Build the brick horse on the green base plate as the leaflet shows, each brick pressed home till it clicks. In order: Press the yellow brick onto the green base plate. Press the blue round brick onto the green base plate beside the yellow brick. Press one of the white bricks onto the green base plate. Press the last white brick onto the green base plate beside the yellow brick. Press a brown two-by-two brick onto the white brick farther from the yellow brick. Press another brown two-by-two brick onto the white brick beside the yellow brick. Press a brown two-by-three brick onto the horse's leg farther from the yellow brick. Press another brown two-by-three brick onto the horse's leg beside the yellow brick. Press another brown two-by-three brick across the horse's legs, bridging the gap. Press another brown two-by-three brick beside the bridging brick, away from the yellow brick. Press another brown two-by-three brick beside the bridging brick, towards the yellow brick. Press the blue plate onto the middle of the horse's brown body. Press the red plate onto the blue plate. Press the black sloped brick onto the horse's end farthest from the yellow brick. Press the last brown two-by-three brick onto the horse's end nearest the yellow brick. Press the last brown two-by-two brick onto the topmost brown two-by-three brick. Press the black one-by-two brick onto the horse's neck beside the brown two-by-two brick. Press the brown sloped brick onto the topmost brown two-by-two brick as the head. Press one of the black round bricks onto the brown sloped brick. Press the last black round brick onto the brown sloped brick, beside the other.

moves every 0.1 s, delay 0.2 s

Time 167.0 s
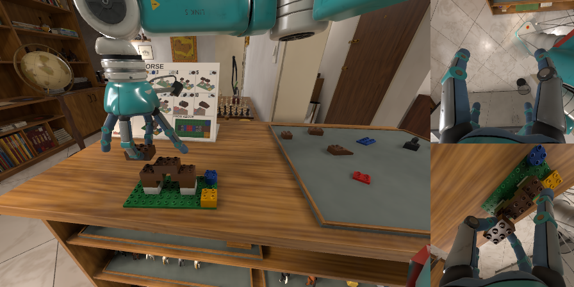C527 R466539317500600500498500400025t500481622i580500620m500519622r424500622e536478335 L401447226501600500581500559126t500573623i573500623m500427623r427500623e386428165 E465528

Rt500527482m500460467r501500500
hold
hold
R501501498
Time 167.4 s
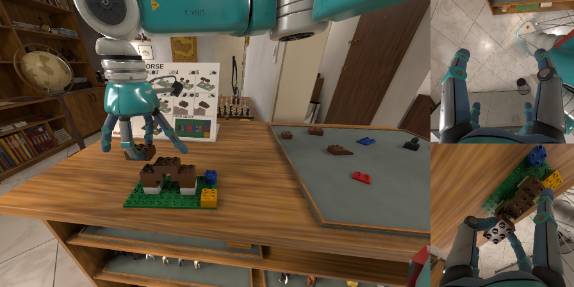C527 R466539317500600500498500400025t500481622i581500620m500519622r424500622e536478335 L401447226501600500581500559126t500573623i573500623m500427623r427500623e386428165 E465528

R501504498
R501509498
R501512499
R501511500
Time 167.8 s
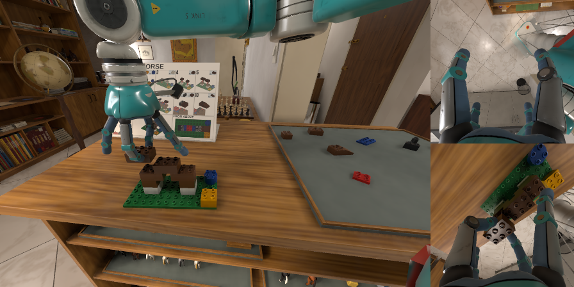C527 R466541316499600500498500400025t500481622i581500620m500519622r425500622e536480335 L401447226501600500581500559126t500573623i573500623m500427623r427500623e386428165 E465528

R501507500
R502504499
hold
R501500500
